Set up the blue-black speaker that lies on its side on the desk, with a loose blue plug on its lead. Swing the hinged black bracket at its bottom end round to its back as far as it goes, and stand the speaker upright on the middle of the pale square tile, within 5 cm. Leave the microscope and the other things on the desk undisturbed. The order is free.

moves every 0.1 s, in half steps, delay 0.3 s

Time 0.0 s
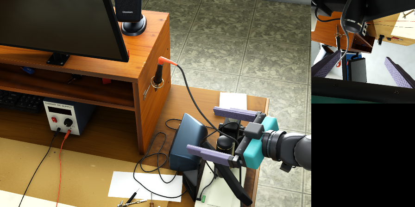C542 R522705450421527555446511417128e601689417

hold
R500496504496502502500
R502490508492504504500
R505482516482510507500
R507472526469516510500
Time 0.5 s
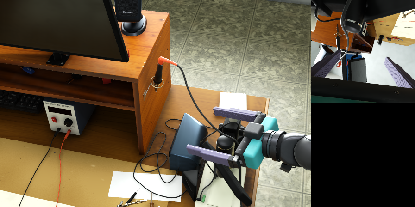C542 R522705450421527555446511417128e601689417

R508464534461520514500
R512462541453524518500
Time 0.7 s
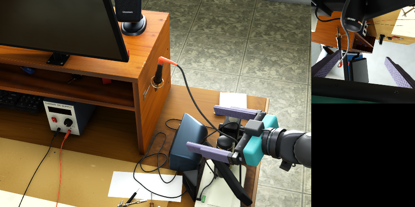C542 R522704452422528556444507418128e601688417

R512464543449526519500
R512468541449526519500
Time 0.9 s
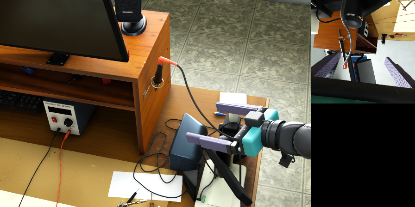C542 R523700455424532557438493421128e600684419

R512472541451526521500
R510476539453526522500
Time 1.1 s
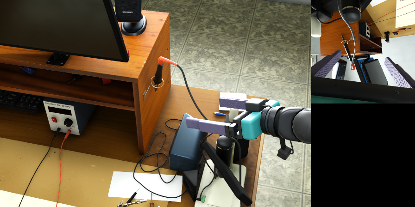C542 R524696459427537557433475430128e599678422

R510480541453528522500
R508482540451528521500
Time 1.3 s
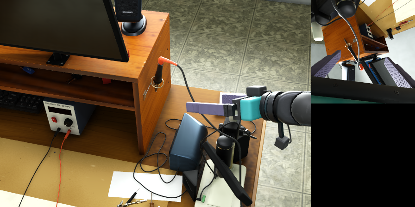C542 R525693464430543556429458444128e599671426

R508486538451528521500
R506490538453530522500
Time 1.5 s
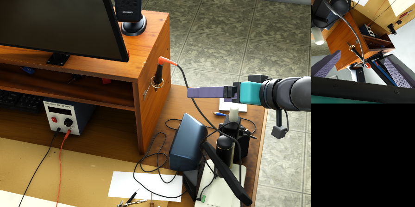C542 R526691468431548555428444459128e598666430

R504494538455532520500
R504496540455532520490
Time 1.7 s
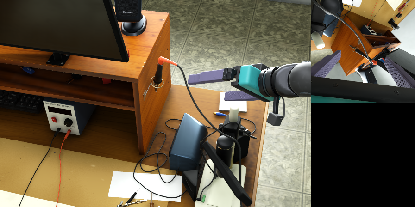C542 R527689472433553553430432479128e598662435

R504500540453534520500
R502506540453534518500
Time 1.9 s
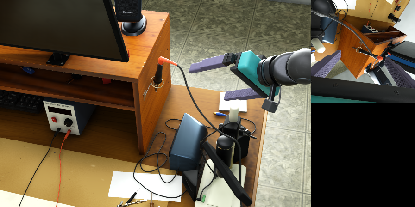C542 R528688476435557550434425500128e597658440

R500510540455536516500
R500512540457536516500
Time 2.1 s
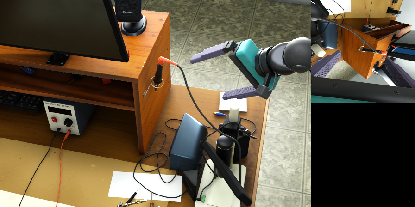C542 R528688481437561548441422521128e596655445

R500516538457538514500
R500522538457540512500
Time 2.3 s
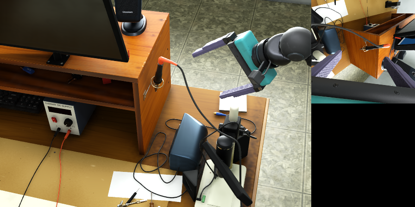C542 R528689485439565545450424542118e594653450

R502528538457542510500
R502532538457542510500
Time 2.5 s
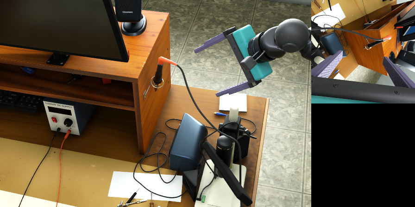C542 R528690489441569542461430560118e593652455

R504536536460542508500
R506542532460544506500
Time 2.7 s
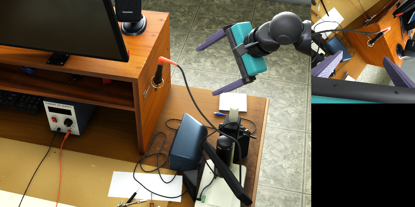C542 R528693494445573539474440575118e590651460

R509546528462546506500
R511548527462546504500
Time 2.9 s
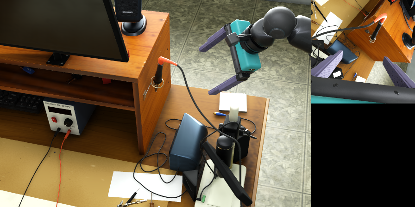C542 R528696498448577536489452587118e588651466

R513552523462548502500
R513556521464548498500
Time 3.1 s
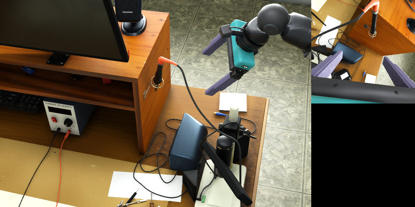C542 R529701501452582532505466594118e586652471

R513558517466548496500
R513560513466548494500
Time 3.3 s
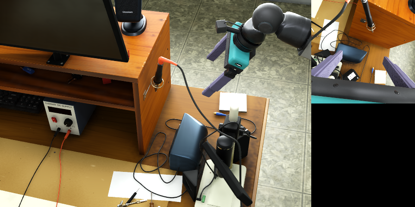C542 R530706504456585528522480595118e584654476

R514558509468546494500
R510552507472542495500
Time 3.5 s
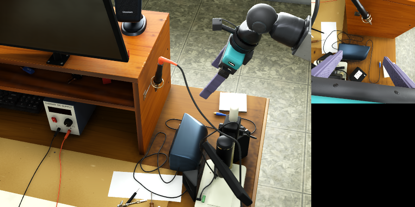C542 R532713506462589524539492592118e582657481

R508542502478532493500
R504526500486520495500
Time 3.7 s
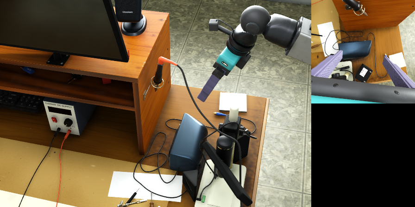C542 R533719507468593519554502584118e579660485

R502514500494510498500
R502504500498504498500
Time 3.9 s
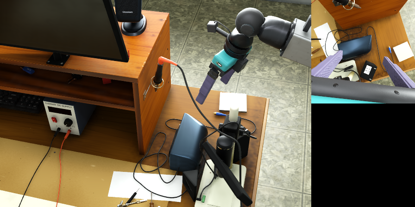C542 R534725508472595514566508574118e577664489

R500500500
hold
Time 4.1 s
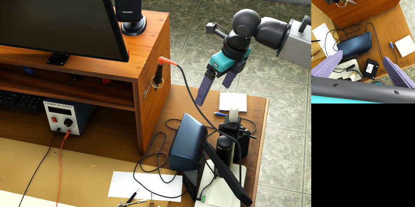C542 R535727508474596512571510570118e575666491

hold
R498500502500502504500
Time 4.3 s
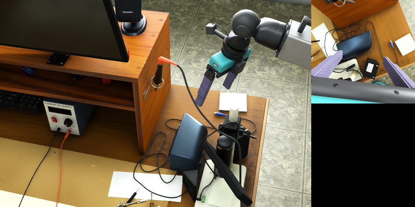C542 R535727508475596512572510569118e575666491

R496502504498508508500
R494506508495516514500
R489510511493526520500
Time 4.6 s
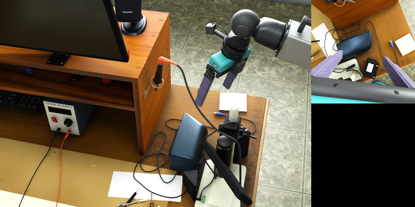C542 R535727508475596512572510569118e575666491

R485514513489536525500
R483516517483544527500
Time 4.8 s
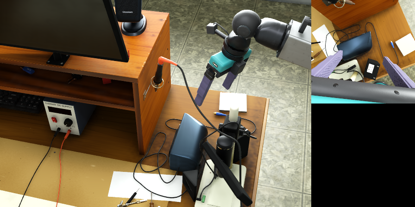C542 R534728508473596512573512567118e576667491

R483520519477546523500
R483522519469546516500
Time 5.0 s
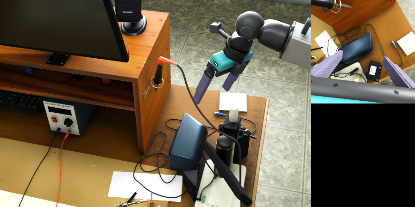C542 R533729509468594512578519560118e579669492

R487524515464542506500
R489528511456536496500
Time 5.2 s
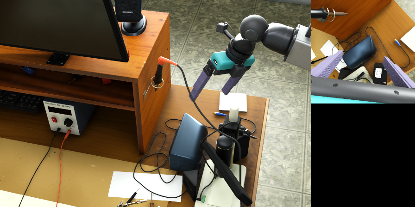C542 R531730511460591512584531545118e582672493

R492534508453528487500
R492538504449522483500
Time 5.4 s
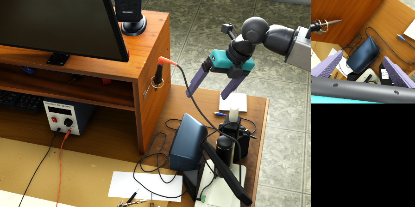C542 R530733513456589509588540526118e583675497

R490540499447518481500
R486540495447514479500
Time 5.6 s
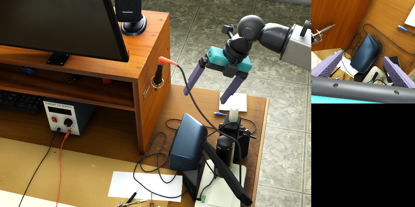C542 R529736514458591501591542507118e580676503

R480540491449508479500
R477540489453506482500
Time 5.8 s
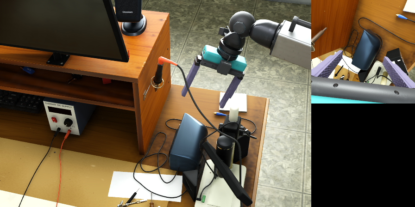C542 R528740515463592487593536492118e575679512

R479532487465504486500
R484520491476502491500
